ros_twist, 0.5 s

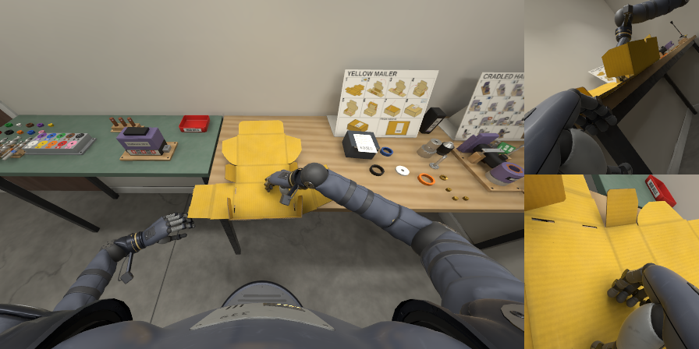R 477 -55 877, 0 0 -100, 68 74 0, 59, tips 14 11 124, 21 84 125, 4 84 125, -13 86 121, -28 88 109. L 363 284 803, 35 -65 -67, -31 59 -74, 51, tips 15 -14 124, 21 -80 125, 4 -80 125, -12 -81 122, -28 -83 109. Base. Head 0 52. Camera 123 1 1454, 62 0 -79, 0 -100 0

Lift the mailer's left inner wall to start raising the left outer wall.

right_twist: {linear: {x: 0.000, y: 0.000, z: 0.000}, angular: {x: 0.00, y: 0.00, z: 0.00}}
right_gripper: {position: 0.060}
right_thumb: {thumb_x: 0.000, thumb_y: 0.000, thumb_z: 0.000}
right_index: {index_x: 0.000, index_y: 0.000, index_z: 0.000}
right_middle: {middle_x: 0.000, middle_y: 0.000, middle_z: 0.000}
right_ring: {ring_x: 0.000, ring_y: 0.000, ring_z: 0.000}
right_little: {little_x: 0.000, little_y: 0.000, little_z: 0.000}
left_twist: {linear: {x: 0.026, y: -0.061, z: 0.105}, angular: {x: -0.03, y: -0.01, z: -0.16}}
left_gripper: {position: 0.052}
left_thumb: {thumb_x: 0.000, thumb_y: 0.000, thumb_z: 0.000}
left_index: {index_x: 0.000, index_y: 0.000, index_z: 0.000}
left_middle: {middle_x: 0.000, middle_y: 0.000, middle_z: 0.000}
left_ring: {ring_x: 0.000, ring_y: 0.000, ring_z: 0.000}
left_little: {little_x: 0.000, little_y: 0.000, little_z: 0.000}
cmd_vel: {linear: {x: 0.000, y: 0.000}, angular: {z: 0.000}}
head: {pan: 0.00, tilt: 0.00}
